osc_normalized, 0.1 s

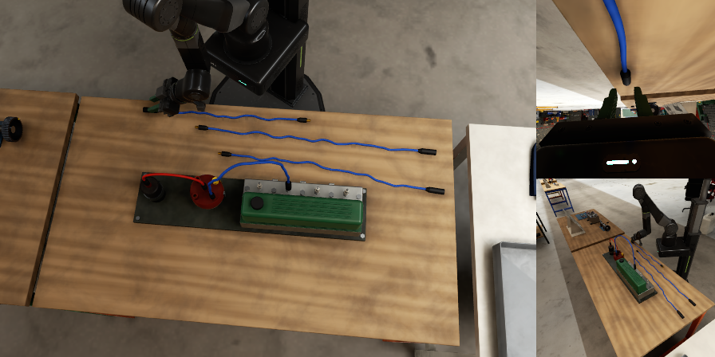R 422 -116 47, 39 -66 -64, 86 51 0, 28. Base. Camera 759 653 1434, -24 -21 -95, -59 81 -4

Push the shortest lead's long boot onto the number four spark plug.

[0.011, -0.013, -0.044, 0.000, 0.000, 0.000, 0.48, 0.000, 0.000, 0.000]
